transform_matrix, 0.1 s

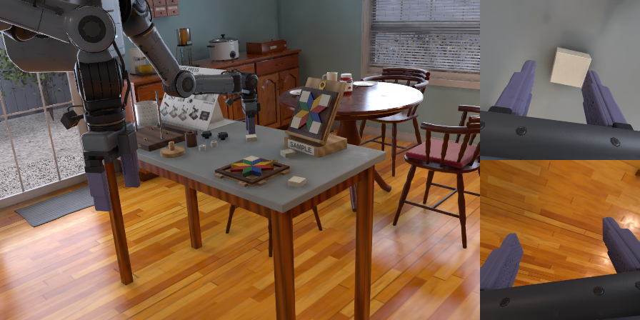R 356 -448 280, 0 0 -100, 0 100 0, 94. L 285 727 53, 0 0 -100, -41 91 0, 56. Base. Camera 806 -1134 607, -28 90 -34, 96 27 -7
right matrix: -1.000 0.000 0.001 0.356 0.000 1.000 0.002 -0.448 -0.001 0.002 -1.000 0.280; gripper: 0.094
left matrix: -0.913 -0.408 0.001 0.285 -0.408 0.913 -0.003 0.727 0.000 -0.003 -1.000 0.053; gripper: 0.056
base: 0.000 0.000 0.000

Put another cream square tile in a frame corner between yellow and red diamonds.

right matrix: -1.000 0.000 0.000 0.356 0.000 1.000 0.000 -0.448 0.000 0.000 -1.000 0.280
left matrix: -0.921 -0.388 -0.005 0.281 -0.388 0.921 0.001 0.739 0.004 0.002 -1.000 0.050
